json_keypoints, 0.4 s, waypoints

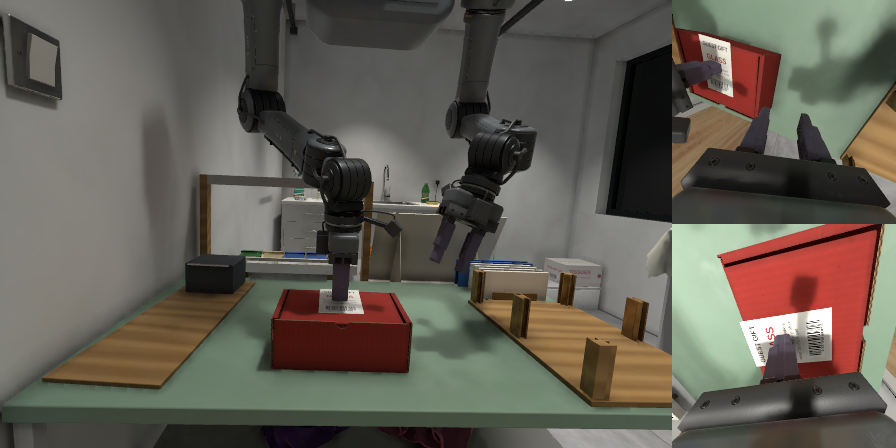R 217 -74 895, -13 1 -99, 99 -5 -13, 0. L 235 118 965, 9 -34 -94, 1 94 -34, 40. Base. Camera 833 -132 1100, -99 7 -12, 7 100 4
{"right": {"points": [231.8, -74.8, 1014.4, 206.8, -73.7, 896.6, 226.6, -74.6, 894.1]}, "left": {"points": [224.7, 158.9, 1077.5, 235.3, 146.4, 955.0, 234.5, 90.0, 975.3]}, "base": [0.0, 0.0, 0.000]}

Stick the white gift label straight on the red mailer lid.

{"right": {"points": [235.7, -75.6, 1021.4, 210.9, -74.6, 903.6, 230.7, -75.5, 901.1]}, "left": {"points": [224.4, 159.0, 1077.4, 235.0, 146.4, 954.8, 234.2, 90.0, 975.2]}}
